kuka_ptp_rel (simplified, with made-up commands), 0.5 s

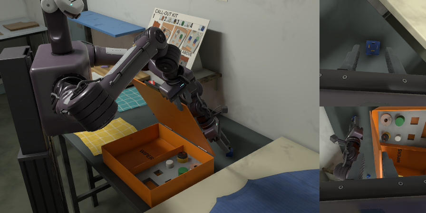R joints 150 68 -118 124 -74 29 35, 434 -212 1117, 30 33 -90, -83 -38 -41, 32. L joints 82 5 -102 67 -46 -24 -57, 641 -80 824, 53 -21 -82, -38 -93 0, 49. Torso joints 684. Base. Camera 175 -1244 1646, 15 88 -45, 98 -20 -6

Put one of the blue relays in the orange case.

R: PTP_REL {A1 0.01, A2 -0.01, A3 0.02, A4 0.03, A5 0.00, A6 0.00, A7 0.05}
R: GRIP(31.6)
L: PTP_REL {A1 -1.20, A2 -1.77, A3 -0.78, A4 -3.88, A5 1.82, A6 1.11, A7 -1.71}
